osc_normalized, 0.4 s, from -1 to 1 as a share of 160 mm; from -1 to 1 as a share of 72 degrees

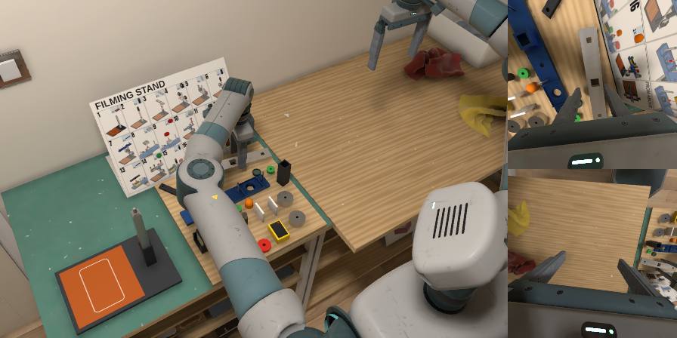R 683 -400 347, 0 0 -100, 0 100 0, 128. L 767 37 57, 0 1 -100, 100 -8 0, 56. Camera -92 431 1123, 57 -30 -76, -44 -90 2

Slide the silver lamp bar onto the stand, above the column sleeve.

[0.000, 0.000, 0.000, 0.000, 0.000, 0.000, -1.00, 0.038, -0.136, -0.006, -0.004, -0.004, 0.000, 0.12]
